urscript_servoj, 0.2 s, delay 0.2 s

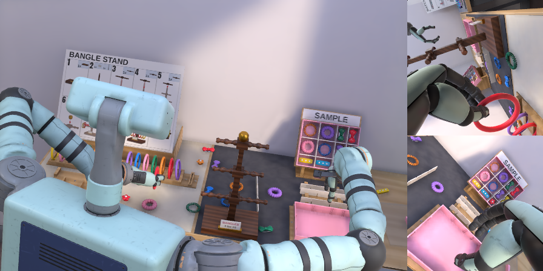R joints 75 74 -52 78 103 -68 25, 654 -359 935, 0 0 -100, 96 28 0, 38, tips 12 14 104, 18 65 106, 3 65 105. L joints 97 68 -114 123 -14 -49 71, 556 143 850, 86 8 -51, -15 99 -9, 4, tips 13 -32 104, 18 -48 105, 4 -48 106. Torso joints 173. Base. Camera -542 -430 1801, 79 31 -53, 41 -91 9
servoj([1.3037, 1.2860, -0.9069, 1.3685, 1.8035, -1.1932, 0.4283]) # right
rq_move(134) # right
set_thumb([0.012, 0.014, 0.104]) # right
set_index([0.018, 0.065, 0.106]) # right
set_middle([0.003, 0.065, 0.105]) # right
servoj([1.6949, 1.1847, -1.9947, 2.1437, -0.2502, -0.8495, 1.2340]) # left
rq_move(243) # left
set_thumb([0.013, -0.032, 0.104]) # left
set_index([0.018, -0.048, 0.105]) # left
set_middle([0.004, -0.048, 0.106]) # left
set_torso([0.173])
set_base([0.000, 0.000, 0.0000])

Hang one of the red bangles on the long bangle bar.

servoj([1.3017, 1.2853, -0.9071, 1.3683, 1.8029, -1.1912, 0.4272]) # right
servoj([1.6429, 0.8669, -1.9056, 2.1290, 0.0010, -1.2516, 1.1633]) # left
rq_move(255) # left
set_thumb([0.013, -0.039, 0.102]) # left
set_index([0.018, -0.044, 0.104]) # left
set_middle([0.003, -0.046, 0.104]) # left
set_base([0.000, 0.000, -0.0003])
